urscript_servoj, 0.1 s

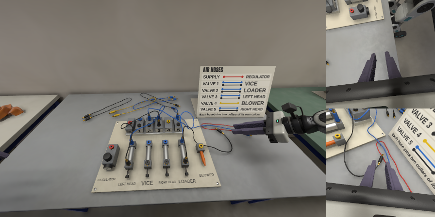R joints 85 90 -105 102 127 -42 115, 460 -360 73, 42 56 -71, 80 -59 1, 27. L joints 96 105 -80 108 114 -105 98, 273 463 198, -2 -34 -94, -100 0 2, 27. Torso joints 338. Base. Head -1 44. Camera 152 -1 511, 72 -1 -69, -1 -100 0
servoj([1.4912, 1.5651, -1.8261, 1.7877, 2.2204, -0.7351, 2.0146]) # right
rq_move(202) # right
servoj([1.6816, 1.8359, -1.3995, 1.8772, 1.9912, -1.8274, 1.7123]) # left
rq_move(202) # left
set_torso([0.338])
set_base([0.000, 0.000, 0.0000])
set_head([-0.0148, 0.7629])

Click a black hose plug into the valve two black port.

servoj([1.4835, 1.5592, -1.8302, 1.7815, 2.2216, -0.7299, 2.0242]) # right
